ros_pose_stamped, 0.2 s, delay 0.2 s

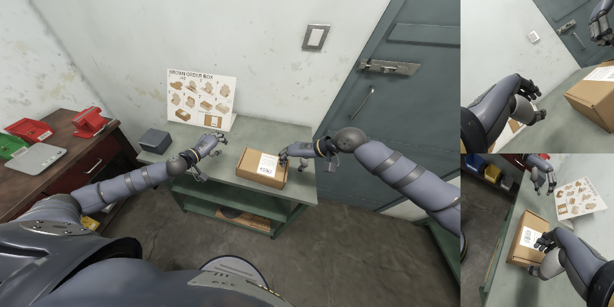R 523 -118 976, 1 0 -100, 33 94 0, 40, tips 15 19 124, 21 74 125, 4 75 125, -12 75 122, -28 77 109. L 555 173 976, 63 -31 -71, -64 31 -70, 30, tips 15 -24 124, 21 -69 126, 4 -69 125, -12 -69 122, -27 -72 109. Base. Head 15 50. Camera 124 20 1475, 62 17 -77, 26 -97 0
right_pose: {position: {x: 0.5233, y: -0.1184, z: 0.9761}, orientation: {x: 0.169, y: 0.986, z: -0.001, w: 0.005}}
right_gripper: {position: 0.0402}
right_thumb: {thumb_x: 0.0152, thumb_y: 0.0193, thumb_z: 0.1244}
right_index: {index_x: 0.0209, index_y: 0.0744, index_z: 0.1253}
right_middle: {middle_x: 0.0037, middle_y: 0.0746, middle_z: 0.1251}
right_ring: {ring_x: -0.0123, ring_y: 0.0749, ring_z: 0.1216}
right_little: {little_x: -0.0277, little_y: 0.0767, little_z: 0.1092}
left_pose: {position: {x: 0.5550, y: 0.1729, z: 0.9758}, orientation: {x: -0.493, y: 0.783, z: -0.323, w: 0.200}}
left_gripper: {position: 0.0301}
left_thumb: {thumb_x: 0.0148, thumb_y: -0.0239, thumb_z: 0.1243}
left_index: {index_x: 0.0212, index_y: -0.0690, index_z: 0.1255}
left_middle: {middle_x: 0.0039, middle_y: -0.0689, middle_z: 0.1253}
left_ring: {ring_x: -0.0121, ring_y: -0.0694, ring_z: 0.1218}
left_little: {little_x: -0.0273, little_y: -0.0716, little_z: 0.1090}
base: {forward: 0.0000, left: 0.0000, turn_left: 0.000}
head: {pan: 0.262, tilt: 0.873}

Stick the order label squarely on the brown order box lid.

right_pose: {position: {x: 0.5404, y: -0.1933, z: 0.9985}, orientation: {x: 0.213, y: 0.974, z: 0.072, w: 0.016}}
right_gripper: {position: 0.0406}
right_thumb: {thumb_x: 0.0145, thumb_y: 0.0189, thumb_z: 0.1245}
right_index: {index_x: 0.0209, index_y: 0.0742, index_z: 0.1253}
right_middle: {middle_x: 0.0037, middle_y: 0.0751, middle_z: 0.1255}
right_ring: {ring_x: -0.0123, ring_y: 0.0744, ring_z: 0.1216}
right_little: {little_x: -0.0276, little_y: 0.0766, little_z: 0.1092}
left_pose: {position: {x: 0.5553, y: 0.1730, z: 0.9754}, orientation: {x: -0.493, y: 0.783, z: -0.322, w: 0.200}}
left_gripper: {position: 0.0300}
left_thumb: {thumb_x: 0.0148, thumb_y: -0.0238, thumb_z: 0.1242}
left_middle: {middle_x: 0.0040, middle_y: -0.0684, middle_z: 0.1253}
left_ring: {ring_x: -0.0121, ring_y: -0.0696, ring_z: 0.1218}
left_little: {little_x: -0.0272, little_y: -0.0714, little_z: 0.1089}
